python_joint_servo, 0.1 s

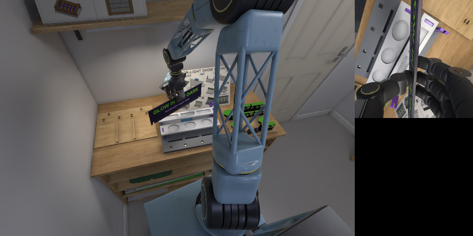R joints 23 25 19 113 -17 42 -9, 657 -92 1133, 5 -6 -100, 96 28 3, 0, tips 0 -12 175, 30 9 177, 0 10 178, -30 10 177. Torso joints 633. Base. Camera 11 174 1780, 59 -25 -77, -38 -92 0
arm.servo_j([0.406, 0.431, 0.339, 1.970, -0.296, 0.727, -0.161])
arm.gripper.move(0.000)
arm.move_thumb(0.000, -0.012, 0.175)
arm.move_index(0.030, 0.009, 0.177)
arm.move_middle(0.000, 0.010, 0.178)
arm.move_ring(-0.030, 0.010, 0.177)
torso.move(0.633)
base.move(0.000, 0.000, 0.000)

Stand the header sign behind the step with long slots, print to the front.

arm.servo_j([0.397, 0.429, 0.291, 1.967, -0.277, 0.712, -0.049])
arm.move_thumb(0.000, 0.020, 0.154)
arm.move_index(0.030, -0.008, 0.169)
arm.move_middle(0.000, -0.009, 0.169)
arm.move_ring(-0.030, -0.008, 0.169)
